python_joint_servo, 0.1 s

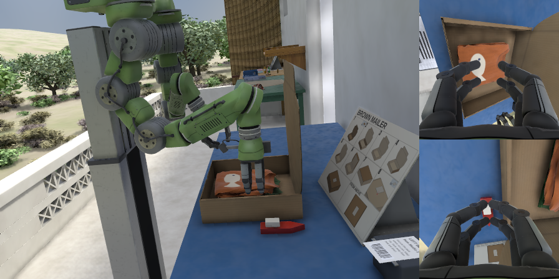R joints 14 -33 57 90 118 151 19, 375 -273 132, 0 0 -100, 11 99 0, 1, tips 19 -10 147, 18 7 147, -18 8 147, -18 -7 147. L joints -67 -40 27 136 27 -140 -71, 262 48 186, 47 0 -88, 88 0 47, 30, tips 18 23 147, 18 -23 146, -18 -23 146, -18 23 146. Torso joints 784. Base. Camera 397 -1215 544, -14 95 -26, 99 11 -12
right.servo_j([0.252, -0.578, 0.997, 1.572, 2.053, 2.634, 0.337])
right.gripper.move(0.001)
right.move_thumb(0.019, -0.010, 0.147)
right.move_index(0.018, 0.007, 0.147)
right.move_middle(-0.018, 0.008, 0.147)
right.move_ring(-0.018, -0.007, 0.147)
left.servo_j([-1.169, -0.706, 0.474, 2.379, 0.470, -2.450, -1.236])
left.gripper.move(0.030)
left.move_thumb(0.018, 0.023, 0.147)
left.move_index(0.018, -0.023, 0.146)
left.move_middle(-0.018, -0.023, 0.146)
left.move_ring(-0.018, 0.023, 0.146)
torso.move(0.784)
base.move(0.000, 0.000, 0.000)

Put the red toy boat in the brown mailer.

right.servo_j([0.251, -0.578, 0.996, 1.572, 2.053, 2.633, 0.338])
right.gripper.move(0.023)
right.move_thumb(0.019, -0.022, 0.147)
right.move_index(0.018, 0.022, 0.147)
right.move_middle(-0.018, 0.022, 0.147)
right.move_ring(-0.018, -0.022, 0.147)
